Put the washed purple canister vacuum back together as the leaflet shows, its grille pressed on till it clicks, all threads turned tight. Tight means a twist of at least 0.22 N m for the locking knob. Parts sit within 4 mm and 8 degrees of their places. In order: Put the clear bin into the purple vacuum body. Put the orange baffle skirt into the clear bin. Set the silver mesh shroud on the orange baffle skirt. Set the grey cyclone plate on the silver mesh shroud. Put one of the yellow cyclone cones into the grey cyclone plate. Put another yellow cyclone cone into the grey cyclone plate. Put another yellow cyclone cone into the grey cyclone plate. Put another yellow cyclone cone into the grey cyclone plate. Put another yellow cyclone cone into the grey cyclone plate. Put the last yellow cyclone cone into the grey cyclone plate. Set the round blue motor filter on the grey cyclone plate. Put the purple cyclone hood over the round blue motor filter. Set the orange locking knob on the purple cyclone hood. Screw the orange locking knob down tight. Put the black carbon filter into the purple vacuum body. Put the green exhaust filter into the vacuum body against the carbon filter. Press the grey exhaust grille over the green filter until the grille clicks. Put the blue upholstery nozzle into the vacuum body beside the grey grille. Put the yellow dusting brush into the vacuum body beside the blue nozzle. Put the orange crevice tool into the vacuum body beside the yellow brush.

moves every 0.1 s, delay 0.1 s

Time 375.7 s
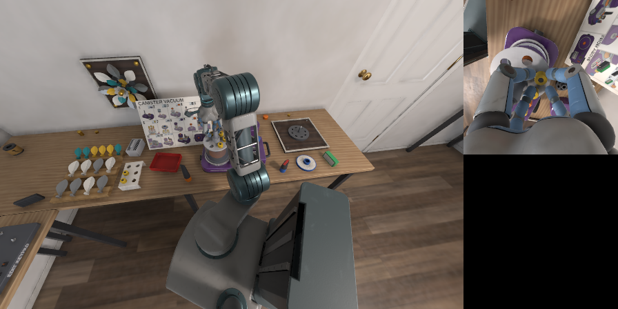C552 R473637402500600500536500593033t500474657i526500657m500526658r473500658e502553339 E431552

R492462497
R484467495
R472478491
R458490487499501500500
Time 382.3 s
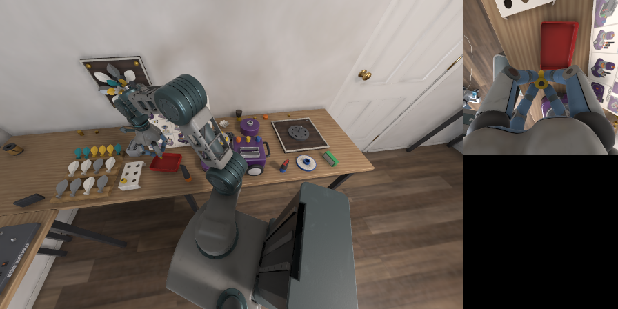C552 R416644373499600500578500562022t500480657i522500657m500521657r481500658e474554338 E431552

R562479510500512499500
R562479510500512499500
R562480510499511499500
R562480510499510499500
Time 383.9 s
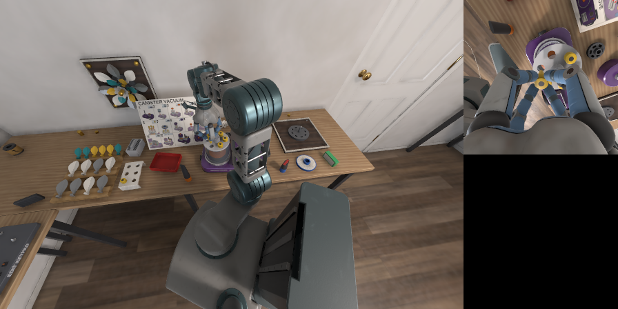C552 R474628382500600500592500539022t500480657i522500657m500521657r481500658e510548322 E431552

R500501500
R500506500
R500512500
R500516499
R500518499
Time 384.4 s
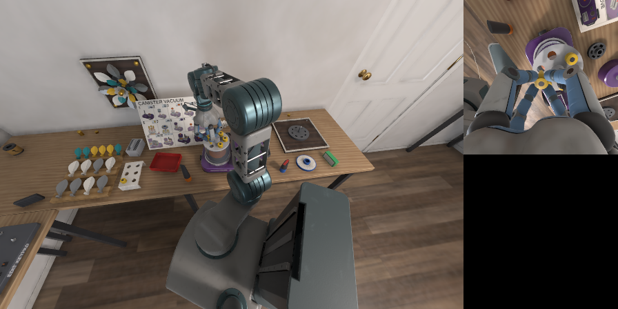C552 R474632382500600500592500539022t500480657i522500657m500521657r481500658e509548322 E431552

R500519499
R500519500
R500516500
R500512500
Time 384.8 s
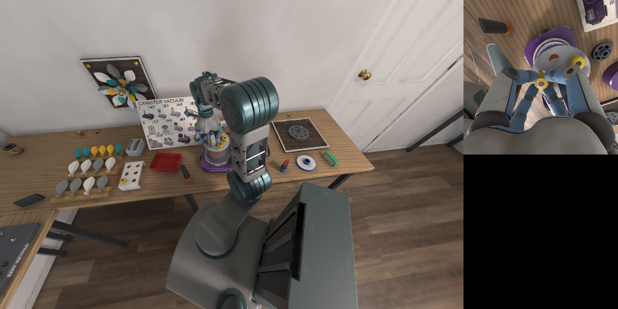C552 R474640382500600500592500539022t500480657i522500657m500521657r481500658e508549325 E431552

R500506500
hold
hold
Rt500505498i493500497m500492497r509500496
Rt500502499i498500499m500497499r503500499
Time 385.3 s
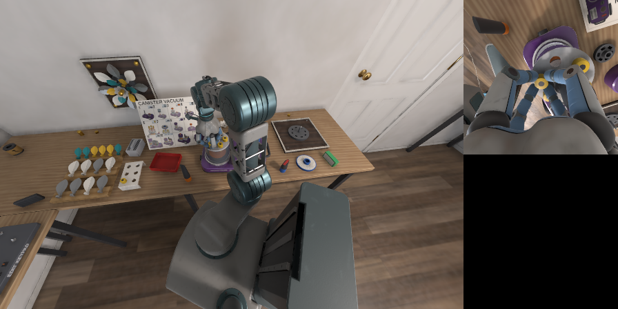C552 R474642382500600500592500539022t500480657i522500657m500521657r481500658e508549325 E431552

Rt500499500i501500500m500501500r499500500
Rt500497500i503500500m500503500r497500500
Rt500496500i504500500m500504500r496500500
hold
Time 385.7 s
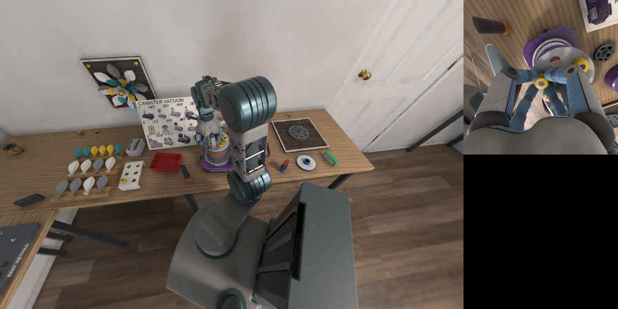C552 R474642382500600500592500539027t500478657i524500657m500523658r479500658e508549325 E431552

Ri501500500r496500500
Rt500499500i499500500
R500499500t500499500i499500500
R499493499
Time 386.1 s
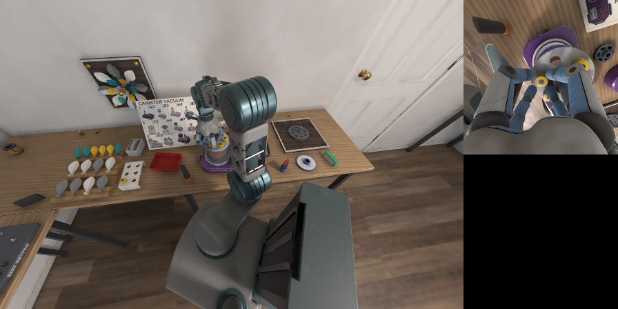C552 R474642382500600500592500539032t500475657i526500657m500526658r475500658e508549325 E431552

R497486498i500500501
R488484491
R476485483500499500500
R462486474500498500500
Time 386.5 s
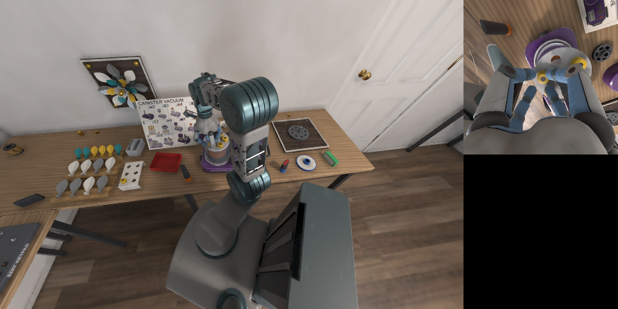C552 R470637380500600500592500540032t500474657i526500658m500526658r474500658e508548322 E431552

R451488469499497500500
R445496468499495500500
R442504470500493500500
R442512472500492500500
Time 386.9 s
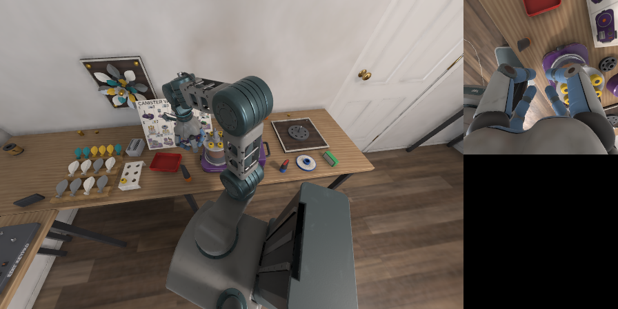C552 R450634367500600500589500545033t500474657i526500658m500526658r474500658e501548323 E431552

R442517474499491501500
R441520478499491501500
R440520481500491501500e453509514
R439520483500491501500e450511512
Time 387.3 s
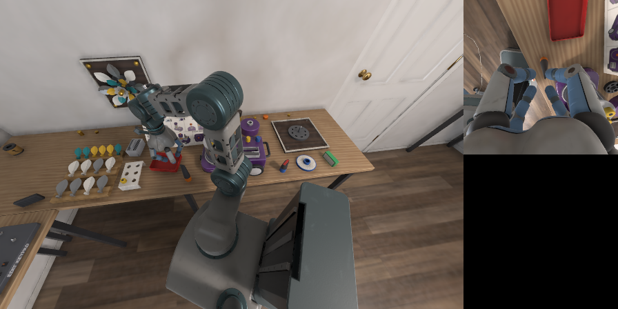C552 R425641356501600500583500556033t500474657i526500658m500526658r474500658e483550329 E431552

R439521486500491501500e447513510
R437521490500491501500e443516509
R437521493500491501500e443520508
R437521495500492501500
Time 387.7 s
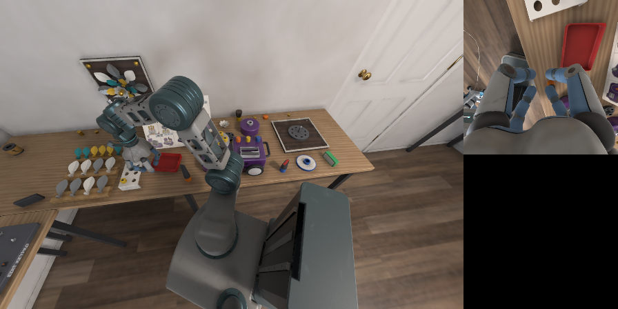C552 R399649351501600500575500566033t500474657i526500658m500526658r474500658e459557333 E431552

R437521498500492501500
R437521501500494501500
R440521503501495501500
R447519505
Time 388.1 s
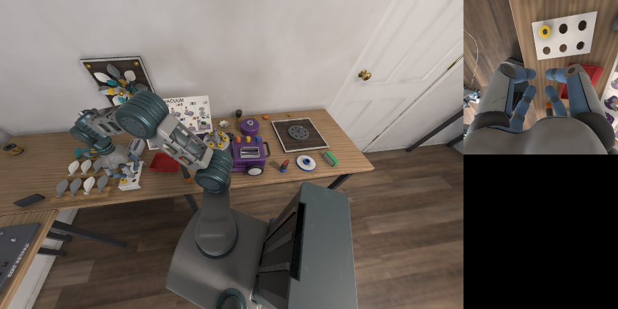C552 R373658349501600499568500573033t500474657i526500658m500526658r474500658e434568335 E431552

R457516506
R474515506
R488514504
R497509503
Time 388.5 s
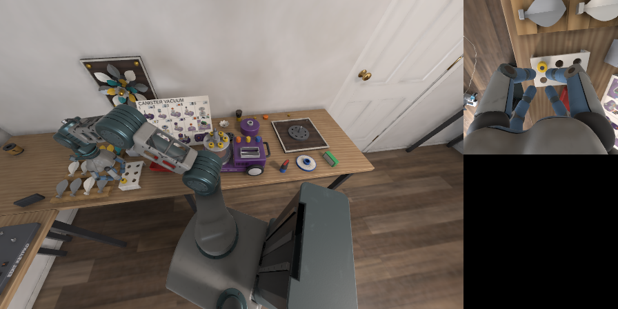C552 R357666351501600500566499575033t500474657i526500658m500526658r474500658e422576335 E431552

R499504502500500501500
hold
hold
hold
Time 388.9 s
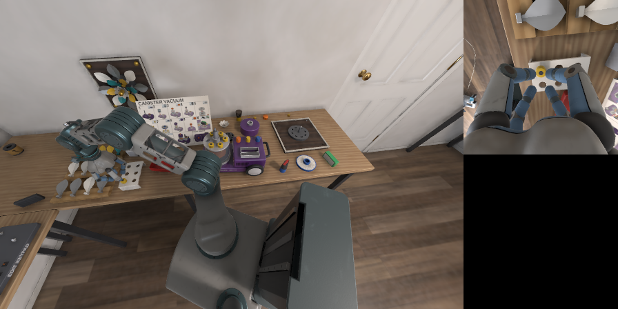C552 R357668351500600500567500575033t500474657i526500658m500526658r474500658e422576336 E431552

hold
R501507500t500497501i503500500m500503500r497500500
R501515500
R500523500t500497500e496513502
R499525501
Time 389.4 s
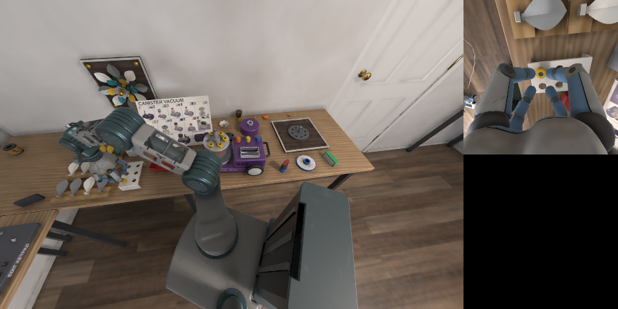C552 R357672351500600500566500575037t500472658i528500658m500528658r472500658e421579336 E431552

R500522501
R500515500
R500507499
hold
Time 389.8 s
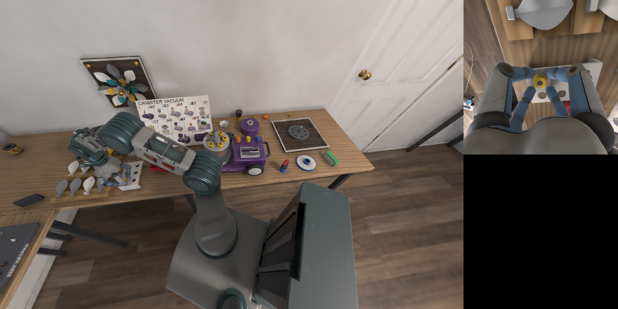C552 R357679351500600500567500575039t500471657i529500658m500529658r471500658e419582337 E431552

R500500500
hold
Rt500505500i494500500m500494500r506500500
hold
Rt500505500i494500500m500494500r506500500
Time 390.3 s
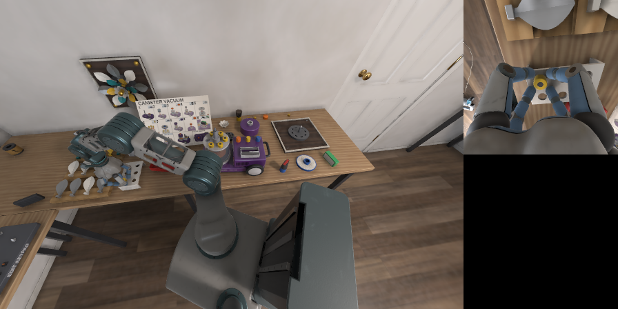C552 R357680351500600500567500575032t500474657i525500658m500525658r475500658e419582337 E431552

Rt500505500i494500500m500494500r506500500
Rt500505500i494500500m500494500r506500500
Rt500505500i497500499m500497499r502500499
Rt500502499i495500498m500495498r505500498
Rt500505497i489500495m500489495r511500495
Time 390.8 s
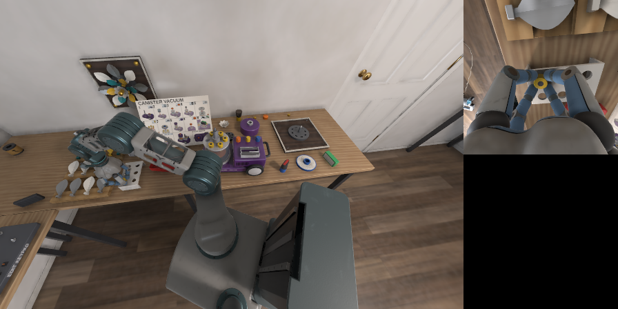C552 R357680351500600500567500575024t500479658i521500658m500521658r478500658e419582337 E431552

Rt500509495i484500492m500484492r517500492
Ri483500491m500483491r517500491
R500499500m500484492
R500492500i484500492
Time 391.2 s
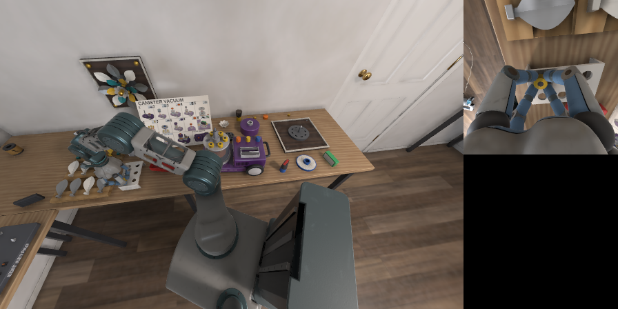C552 R357680351500600500567500575022t500479657i520500658m500520658r480500658e419582337 E431552

R500484500r516500492
R500475500
R502471501
R512474504
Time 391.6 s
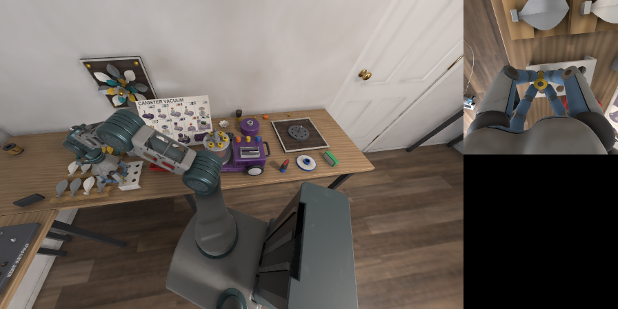C552 R357670351500600500566500575022t500479657i520500658m500520658r480500658e422577336 E431552

R525479509
R539480514
R549478518
R555476520
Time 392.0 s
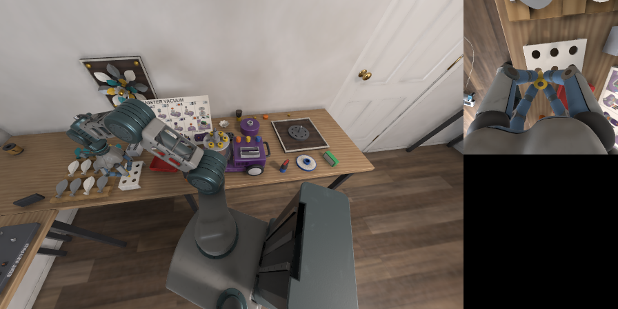C552 R372661357499600500567500575022t500479657i520500658m500520658r480500658e436568338 E431552

R557475521e551479505
R557476521500501499500e551482503
R557476521
R557476521
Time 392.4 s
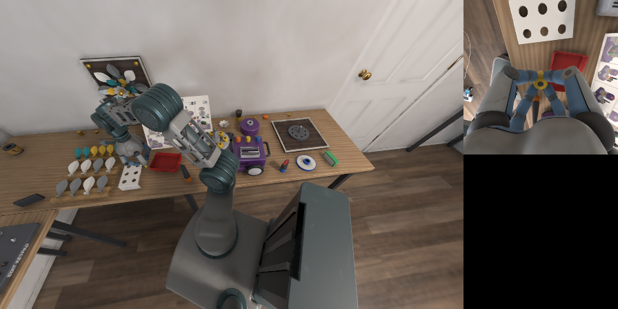C552 R395651366499600501567500574022t500479657i520500658m500520658r480500658e457559339 E431552

R557476521499501499500
R557477521
R557477521
R558478521500501499500
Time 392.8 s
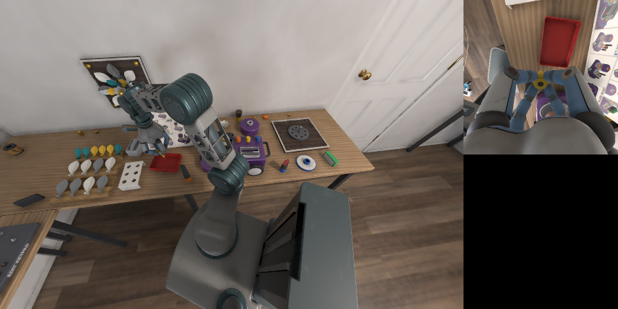C552 R420641374500600500568500574022t500479657i520500658m500520658r480500658e477553337 E431552

R558479521
R558481521
R557481521
R557481521500501500500
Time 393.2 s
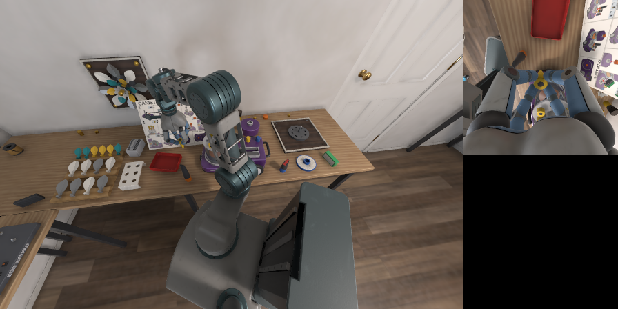C552 R444633383500600500568500573022t500479657i520500658m500520658r480500658e493550333 E431552

R555482520
R548486518
R537490514
R523498509
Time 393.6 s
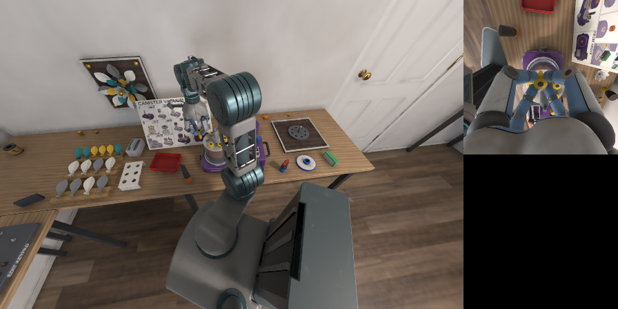C552 R464627391499600500569501573022t500479657i520500658m500520658r480500658e502549330 E431552

R512505505e505503503
R504507502
hold
R499501499
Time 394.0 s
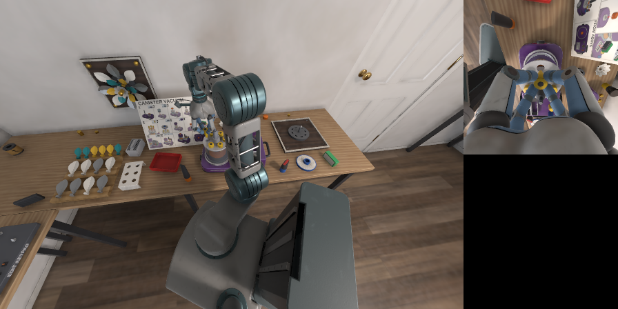C552 R468628392500600500569500572022t500479657i520500658m500520658r480500658e503550331 E431552

hold
hold
hold
R500506500
R500512500
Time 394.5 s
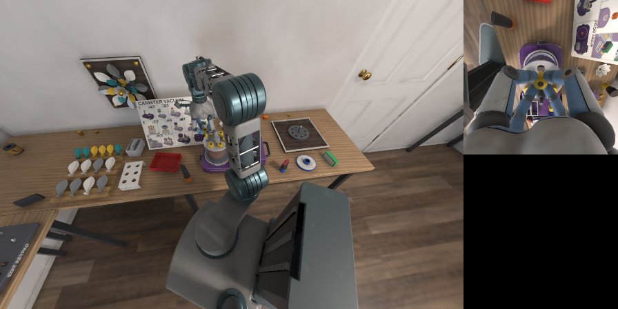C552 R467628392500600500569500572022t500479657i520500658m500520658r480500658e503550331 E431552

R500517500
R500519500
R500520500
R501519500
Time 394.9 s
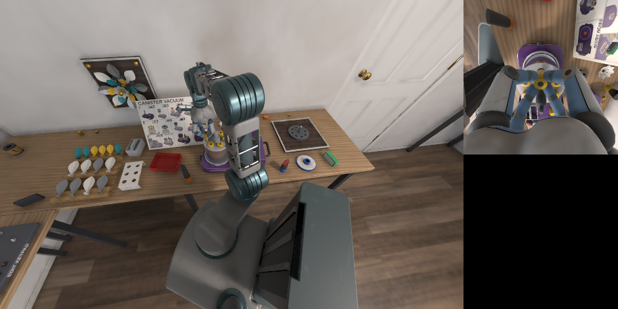C552 R468636392500600500569500572022t500479657i520500658m500520658r480500658e502550333 E431552

R500515500
R500511500
R500506500
hold
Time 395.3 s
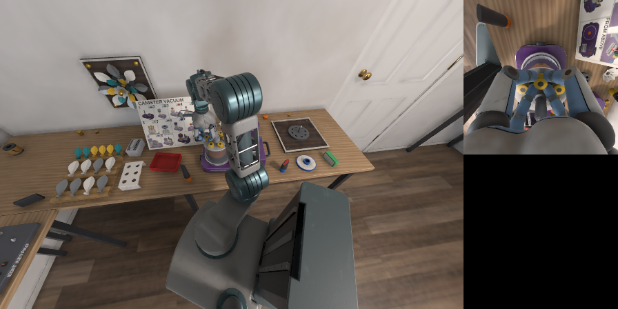C552 R468642392500600500569500572022t500479657i520500658m500520658r480500658e502551334 E431552

hold
R500500500
Rt500506497i488500494m500488494r512500494
Rt500502499i496500498m500496498r504500498
Rt500499500i501500500m500501500r499500500
Rt500497500i503500500m500503500r497500500
Rt500496500i504500500m500504500r496500500
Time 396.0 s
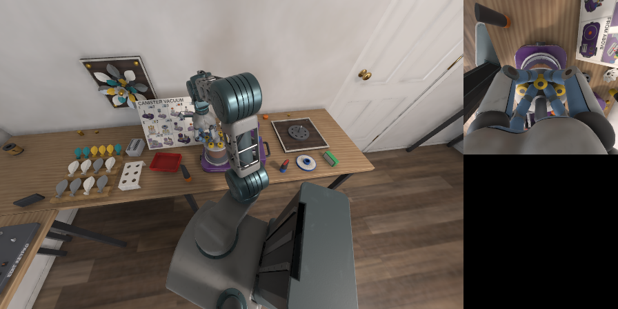C552 R468642392500600500569500572025t500478657i522500658m500522658r478500658e502551334 E431552

hold
Ri503500500m500503500r497500500
hold
R500499500
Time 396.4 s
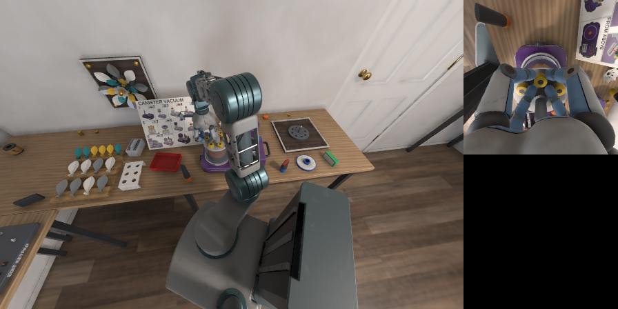C552 R468642392500600500569500572032t500475657i525500658m500525658r474500658e502551334 E431552

R500492500
R500482500
R502467500
R507455500
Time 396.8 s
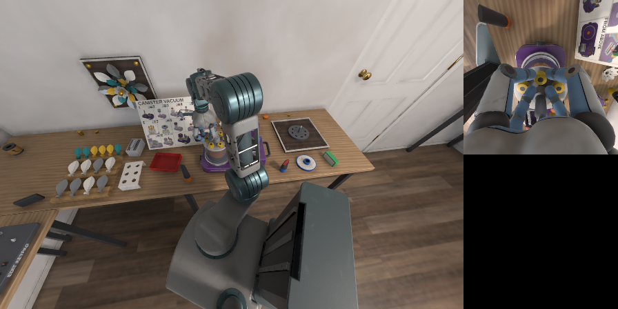C552 R468637392500600500569500572032t500475657i526500658m500526658r474500658e503550332 E431552

R518452499
R530456499
R544471499
R556487498e522499486
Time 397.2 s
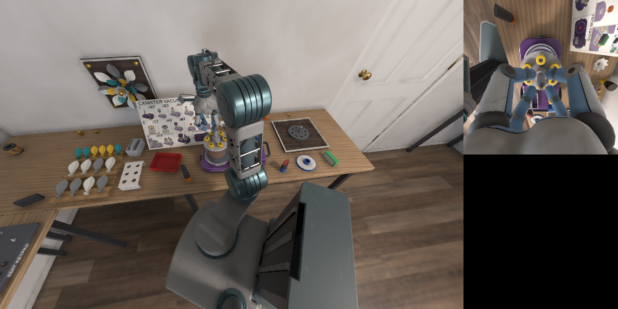C552 R477618392499600501569500573033t500475657i526500658m500526658r474500658e508549325 E431552

R562501497e523500487
R564511497e521500488
R562519498e518501491
R561523498e516501495
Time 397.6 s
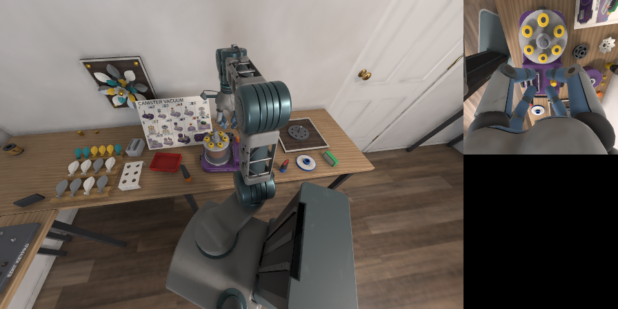C552 R503620391499600500569501573033t500475657i526500658m500526658r474500658e517549320 E431552

R561525498
R560526498
R560527498
R559528498
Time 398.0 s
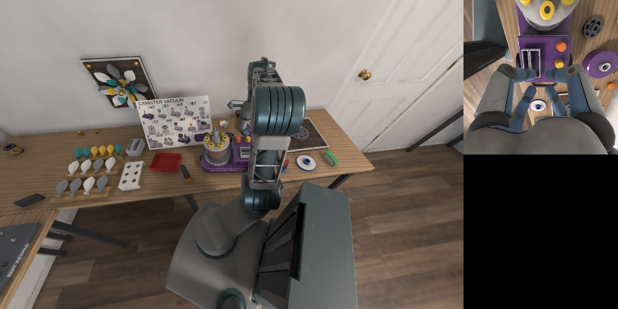C552 R528631390499600500569501573033t500475657i526500658m500526658r474500658e524550321 E431552

R559528498e516505513
R559528498
R558528499
R559528498
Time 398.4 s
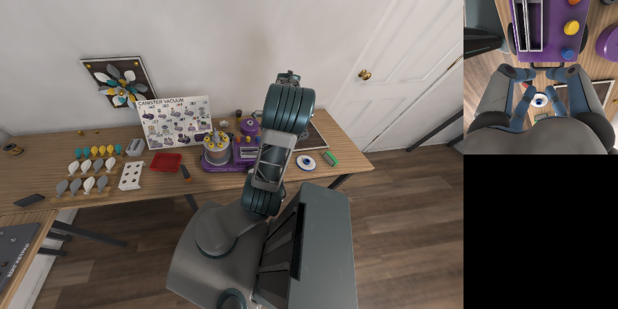C552 R554643389499600500569501573033t500474657i526500658m500526658r474500658e533553327 E431552

R559529498
R559529499
R558529499
R558529499
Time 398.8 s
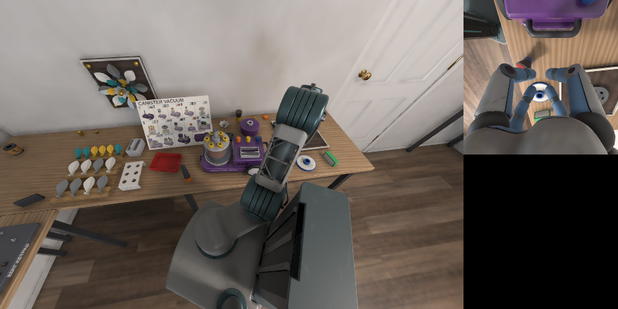C552 R579655389499600500569501572033t500475657i526500658m500526658r474500658e546561334 E431552

R558529499
R556528499
R549526500
R540523500
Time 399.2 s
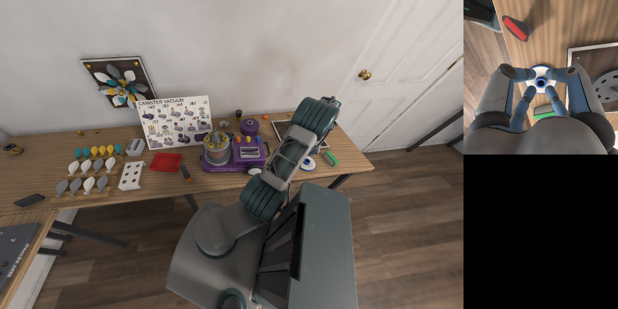C552 R603667388499600500569501572033t500475657i526500658m500526658r474500658e560574340 E431552

R525519501
R511515502
R502509503
R499504502
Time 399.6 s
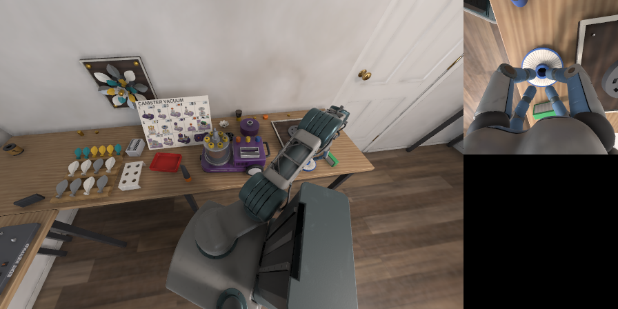C552 R612675388499600500569501573033t500475657i526500658m500526658r474500658e565581342 E431552

hold
hold
R500500500
hold
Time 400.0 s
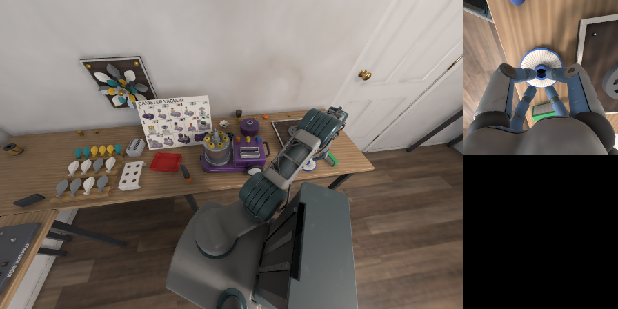C552 R612675388500600500569500572033t500475657i526500658m500526658r474500658e565581342 E431552

R500501500t500494501i506500500m500506500r495500500
R500507500t500490501i509500500m500509500r491500500
R500515501t500492500
R500522501
R501525501
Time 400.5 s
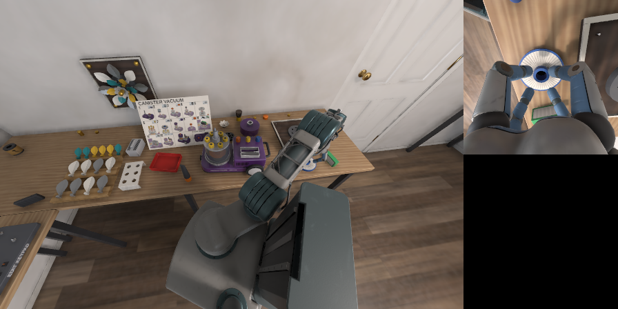C552 R612681388500600500569500572050t500466657i534500658m500534658r465500658e566584343 E431552

R500521500
R500515500
R500507501
hold
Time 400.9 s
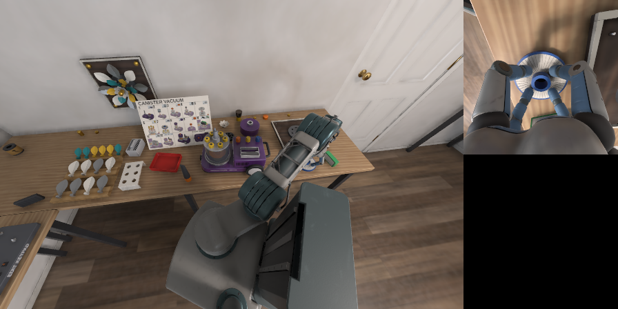C552 R612687389500600500569500572050t500465657i535500658m500535658r465500658e567587345 E431552

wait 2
Rt500505500i494500500m500494500r506500500
hold
Rt500505500i494500500m500494500
Rt500505500i494500500m500494500r506500500
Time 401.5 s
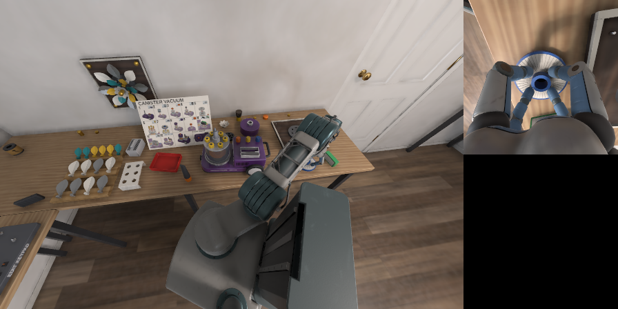C552 R612687389500600500569500572042t500470657i531500658m500530658r469500658e567587345 E431552

Rt500505500i494500500m500494500r505500500
Rt500505500i494500500m500494500r505500500
Rt500499500i497500500m500499500r506500500
Rt500504498i493500497m500493497r507500497
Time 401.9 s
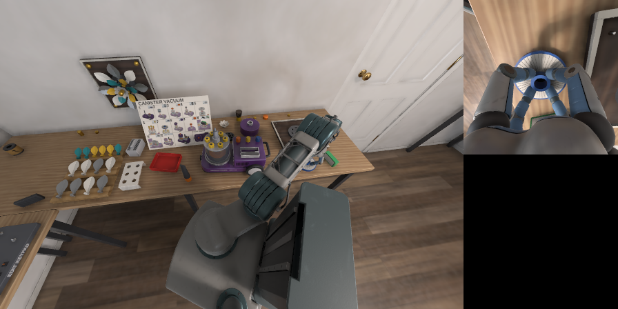C552 R612687389500600500569500572034t500473658i526500659m500526658r474500658e567587345 E431552

R499502499t500509495i486500493m500486493r513500493
Rt500513494i480500490m500480490r518500490
R498497500t500512495r518500491
R497490500m500482492
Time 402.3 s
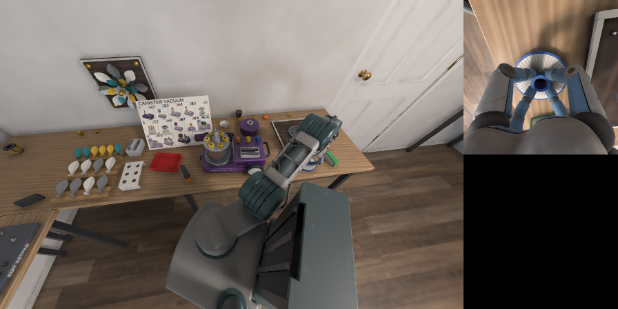C552 R612687388500600500569500572031t500475656i525500657m500524657r475500657e567587344 E431552

R491478501
R481466501r517500492e486474492
R472457501
R466452500
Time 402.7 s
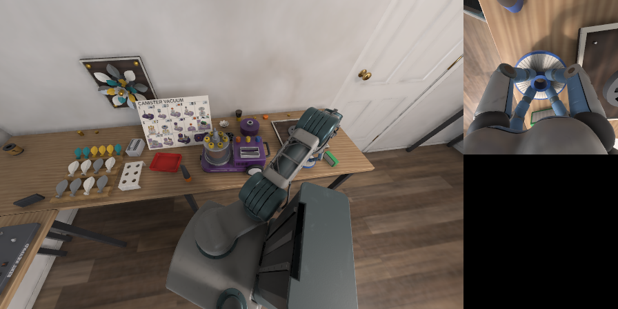C552 R605675389500600500569500572031t500475656i525500657m500524657r475500657e561577341 E431552

R459452501
R453455502
R450459501
R448461501e467475484
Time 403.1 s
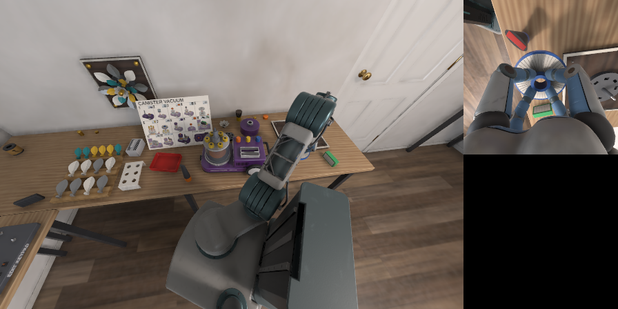C552 R587656389500600501569499572031t500475656i525500657m500524657r475500657e547562336 E431552

R446463502e468479483
R445465501e469481483
R444467502e470484484
R443468502e472487485
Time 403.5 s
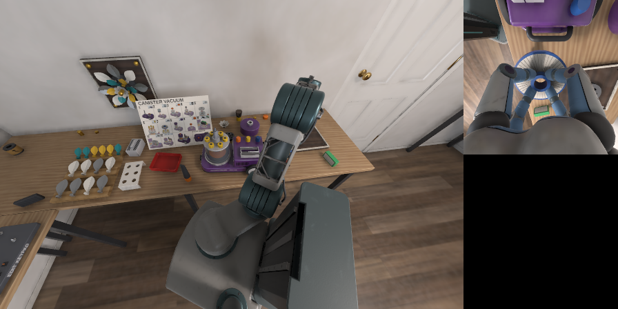C552 R564641390500600501569499572031t500475656i525500657m500524657r475500657e534553328 E431552

R443469502
R443470502
R442471502
R441472502
